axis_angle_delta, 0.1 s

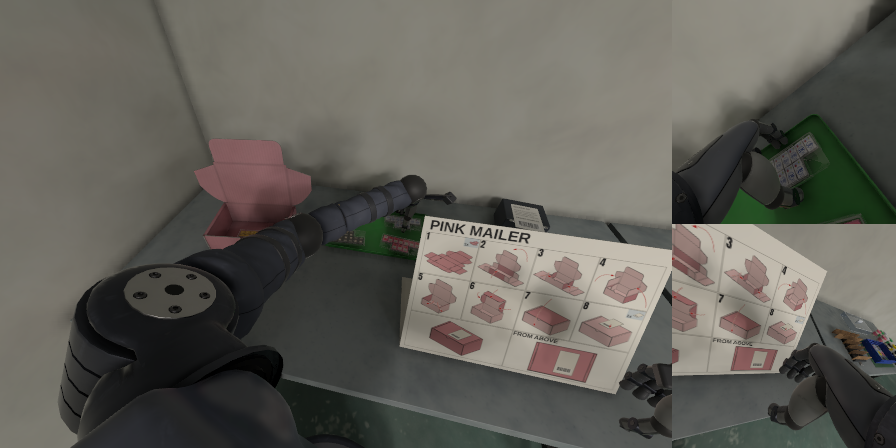R 482 -191 142, 0 10 -99, 100 0 0, 46, tips 14 16 124, 21 77 125, 3 78 125, -12 78 122, -27 80 109. L 719 334 24, 0 0 -100, -85 -53 0, 68, tips 15 -5 124, 24 -88 126, 6 -89 125, -10 -40 66, -21 -39 59. Base. Head 44 43. Camera 110 58 596, 52 51 -68, 70 -72 0

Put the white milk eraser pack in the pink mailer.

right position: 0.0 0.0 0.0; gripper: 4.6; thumb: 0.0 0.0 0.0; index: 0.0 0.0 0.0; middle: 0.0 -0.1 0.0; ring: 0.0 0.0 0.0; little: 0.0 0.1 0.0
left position: 0.0 0.0 -0.6; rotation: 0.77 -0.43 0.47 0.1; thumb: 0.0 0.0 0.0; index: 0.0 0.0 0.0; middle: 0.0 0.1 0.0; ring: 0.0 0.0 0.0; little: 0.0 0.0 0.0
base: 0.0 0.0 0.0
head: -0.2 0.1
